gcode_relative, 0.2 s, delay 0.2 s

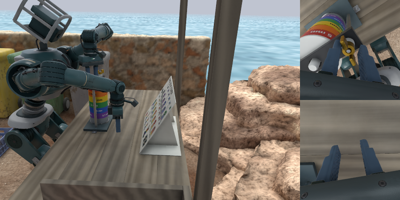R 451 -207 85, 0 1 -100, 20 -98 -1, 33. L 302 -84 290, -1 -1 -100, -72 -69 1, 28. Base. Camera 645 -1167 613, -4 93 -37, 100 5 2

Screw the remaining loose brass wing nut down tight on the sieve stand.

T2 G91 G1 X-0.2 Y0.0 Z-0.4 A-0.1 B0.0 C-0.5 S0.0
